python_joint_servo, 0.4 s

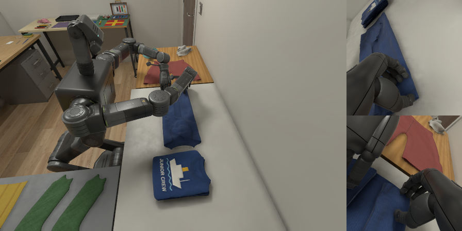R joints 94 -16 -87 42 106 -57 -39, 525 245 18, 0 2 -100, -1 100 2, 33, tips 15 22 124, 21 71 125, 4 71 125, -12 72 122, -28 74 110. L joints 84 76 -79 117 115 -63 -56, 382 243 18, 0 -2 -100, 0 100 -2, 33, tips 15 -23 125, 21 -71 125, 4 -71 125, -12 -71 122, -28 -74 109. Torso joints 180. Base. Camera 403 -666 709, 3 70 -72, 100 -7 -2
right.servo_j([1.637, -0.285, -1.523, 0.733, 1.851, -1.000, -0.685])
right.gripper.move(0.033)
right.move_thumb(0.015, 0.022, 0.124)
right.move_index(0.021, 0.071, 0.125)
right.move_middle(0.004, 0.071, 0.125)
right.move_ring(-0.012, 0.072, 0.122)
right.move_little(-0.028, 0.074, 0.110)
left.servo_j([1.462, 1.318, -1.385, 2.046, 2.013, -1.107, -0.986])
left.gripper.move(0.033)
left.move_thumb(0.015, -0.023, 0.125)
left.move_index(0.021, -0.071, 0.125)
left.move_middle(0.004, -0.071, 0.125)
left.move_ring(-0.012, -0.071, 0.122)
left.move_little(-0.028, -0.074, 0.109)
torso.move(0.180)
base.move(0.000, 0.000, 0.000)

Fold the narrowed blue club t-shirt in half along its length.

right.servo_j([1.633, -0.269, -1.524, 0.753, 1.848, -1.000, -0.682])
right.gripper.move(0.023)
right.move_thumb(0.016, 0.031, 0.123)
right.move_index(0.021, 0.067, 0.125)
right.move_middle(0.004, 0.068, 0.125)
right.move_ring(-0.012, 0.066, 0.122)
right.move_little(-0.028, 0.068, 0.110)
left.servo_j([1.457, 1.313, -1.388, 2.049, 2.008, -1.098, -0.980])
left.gripper.move(0.021)
left.move_thumb(0.016, -0.033, 0.123)
left.move_index(0.021, -0.065, 0.124)
left.move_middle(0.004, -0.068, 0.125)
left.move_ring(-0.012, -0.065, 0.122)
left.move_little(-0.027, -0.068, 0.109)
